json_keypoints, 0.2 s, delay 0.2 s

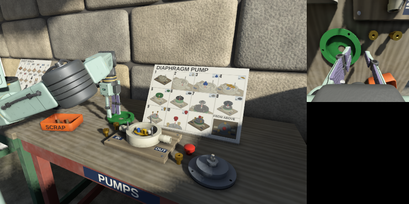R 576 -161 60, 0 -1 -100, -100 -5 0, 38. Base. Camera 7 -710 372, 82 47 -33, 49 -87 -1
{"arm": {"points": [576.0, -160.1, 180.1, 604.8, -159.2, 60.0, 546.4, -162.1, 60.2]}, "base": [0.0, 0.0, 0.000]}

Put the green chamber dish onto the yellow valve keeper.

{"arm": {"points": [576.3, -160.0, 178.1, 605.5, -158.6, 58.2, 547.1, -161.5, 58.1]}, "base": [0.0, -0.1, 0.000]}
